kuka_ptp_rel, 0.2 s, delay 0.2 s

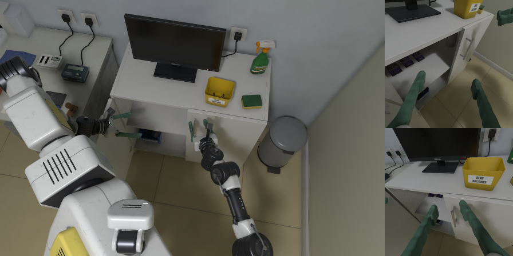R joints 96 -9 -80 71 -26 -24 -113, 605 338 420, 34 80 -49, 92 -40 0, 52. L joints 41 104 -92 128 47 -9 -112, 371 541 343, 79 -11 -61, -14 -99 1, 111. Torso joints 345. Camera 211 -105 1577, 28 34 -90, 82 -58 3

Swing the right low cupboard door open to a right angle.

R: PTP_REL {A1 0.00, A2 0.03, A3 0.00, A4 0.07, A5 0.00, A6 -0.03, A7 0.01}
L: PTP_REL {A1 2.72, A2 -7.50, A3 4.31, A4 -2.41, A5 -5.33, A6 -11.19, A7 3.37}
L: GRIP(122.7)
